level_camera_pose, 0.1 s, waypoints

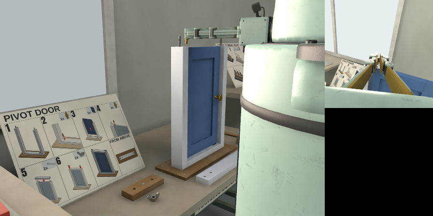R 99 -28 974, -92 0 38, 38 0 92, 6. Base. Camera 455, 0 23 97, 100 1 0
R525493494408500538538500592006 B500500500

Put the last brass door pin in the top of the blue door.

R525494494408500538538501592000
